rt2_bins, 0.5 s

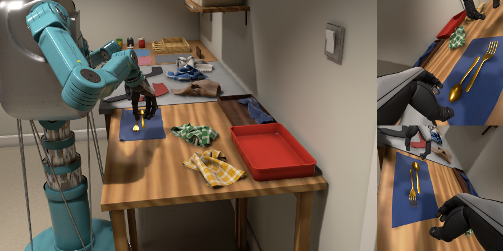R 319 -187 99, -15 -11 -98, 79 58 -19, 26, tips 15 27 125, 21 67 126, 4 67 125. L 327 122 71, 0 0 -100, -93 37 0, 49, tips 15 -13 125, 21 -82 126, 4 -72 123. Base. Camera 225 -1583 603, 17 92 -37, 98 -19 -3

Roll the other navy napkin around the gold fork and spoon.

0 128 128 128 128 128 128 186 128 128 128 128 128 128 128 128 128 128 128 128 128 128 128 65 128 142 126 125 116 126 129 140 98 128 128 128
